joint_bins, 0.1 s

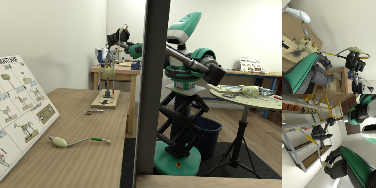R joints 118 52 -96 91 22 52 -32, 563 -42 1265, 50 72 49, -70 66 -25, 9, tips 15 34 124, 24 58 125, 6 58 125, -10 43 56, -22 42 50. L joints 87 50 -57 100 129 -50 68, 514 15 1169, -41 -91 -1, -83 37 41, 22, tips 15 -28 125, 24 -65 126, 6 -65 126, -10 -40 66, -22 -39 59. Torso joints 190. Base. Camera 1108 967 1190, -56 -78 -26, -82 57 7

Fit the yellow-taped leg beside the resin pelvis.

129 128 128 128 128 128 128 0 128 128 128 128 128 128 128 128 128 128 128 128 128 128 128 130 123 128 115 135 125 119 58 128 128 128 128 128 128 128 128 128 128 128 128 128 128 128 127 128 128 128
